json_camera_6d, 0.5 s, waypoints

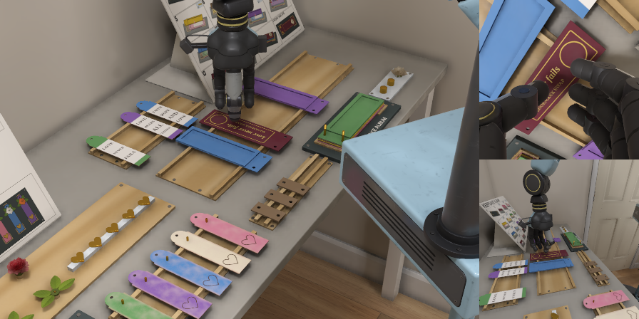R -10 -113 1482, 2 81 59, -1 -59 81, 22, tips 0 -24 176, 30 21 178, 0 21 178, -30 22 178. Camera 853, -1 -80 -60
{"arm": {"position": [-0.010, -0.113, 1.482], "rotation": [-1.000, 0.019, 0.002, -0.009, -0.589, 0.808], "gripper": 0.022, "thumb": [0.000, -0.024, 0.176], "index": [0.030, 0.021, 0.178], "middle": [0.000, 0.021, 0.178], "ring": [-0.030, 0.022, 0.178]}}

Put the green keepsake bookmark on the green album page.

{"arm": {"position": [-0.184, -0.062, 1.420], "rotation": [-0.883, -0.268, 0.386, 0.469, -0.534, 0.703], "gripper": 0.023, "thumb": [0.000, -0.024, 0.175], "index": [0.030, 0.021, 0.178], "middle": [0.000, 0.022, 0.178], "ring": [-0.030, 0.022, 0.178]}}
